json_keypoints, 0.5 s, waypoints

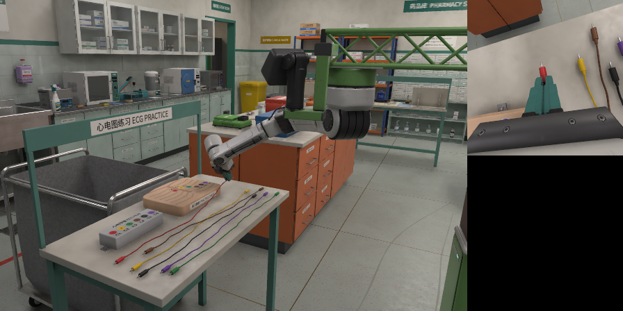R 865 -401 72, -6 -58 -81, -98 19 -6, 5. Base. Camera 245 1114 625, 35 -90 -26, -93 -37 1
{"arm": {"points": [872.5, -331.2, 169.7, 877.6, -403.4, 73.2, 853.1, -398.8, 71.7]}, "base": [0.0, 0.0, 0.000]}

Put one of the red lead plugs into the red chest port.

{"arm": {"points": [906.5, -315.7, 246.5, 925.8, -349.9, 132.6, 908.9, -340.0, 128.5]}, "base": [0.0, -0.1, 0.000]}
